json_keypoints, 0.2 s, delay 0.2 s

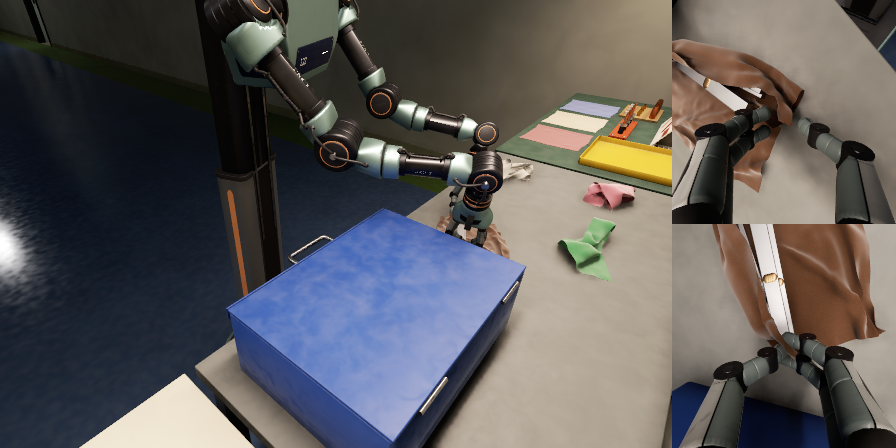R 561 -94 881, -5 24 -97, 99 -10 -8, 0, tips 0 -2 141, 12 5 145, -12 1 143. L 530 123 855, -16 -44 -88, -52 80 -30, 29, tips 0 24 145, 12 -22 146, -12 -22 146. Base. Camera 541 -968 1458, -29 79 -54, 94 35 0
{"right": {"points": [567.2, -123.2, 997.6, 550.9, -93.1, 882.1, 570.7, -95.1, 880.5], "thumb": [0.0, -1.9, 141.2], "index": [11.5, 5.1, 144.7], "middle": [-11.5, 1.1, 143.0]}, "left": {"points": [548.5, 175.8, 961.5, 517.0, 142.7, 847.8, 542.7, 103.5, 862.8], "thumb": [0.0, 24.1, 145.5], "index": [11.5, -22.3, 146.4], "middle": [-11.5, -22.3, 146.5]}, "base": [0.0, 0.0, 0.000]}

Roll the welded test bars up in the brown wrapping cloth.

{"right": {"points": [567.1, -122.7, 997.7, 550.8, -92.6, 882.2, 570.6, -94.6, 880.6], "thumb": [0.0, 17.7, 128.2], "index": [11.5, -14.4, 134.5], "middle": [-11.5, -13.5, 134.9]}, "left": {"points": [548.2, 181.4, 952.1, 516.2, 144.6, 839.5, 543.4, 104.4, 856.7], "thumb": [0.0, 25.1, 145.4], "index": [11.5, -23.5, 146.3], "middle": [-11.5, -23.5, 146.5]}, "base": [-0.1, 0.0, 0.000]}
